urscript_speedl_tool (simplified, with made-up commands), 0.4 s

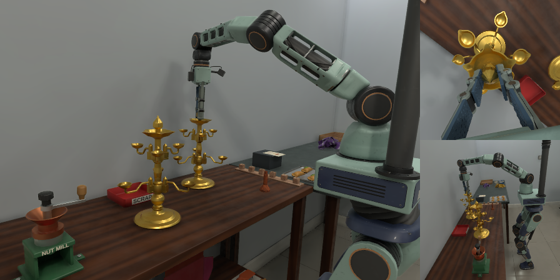R -38 113 1217, -1 100 0, 22 0 -98, 27. Base. Camera 413, 1 18 98, 100 -3 0

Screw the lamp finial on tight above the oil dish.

speedl(in_tool([-0.002, 0.000, 0.001, 0.01, 0.00, 2.05]), a=5)
rq_move(213)
set_base([0.000, 0.000, 0.000])
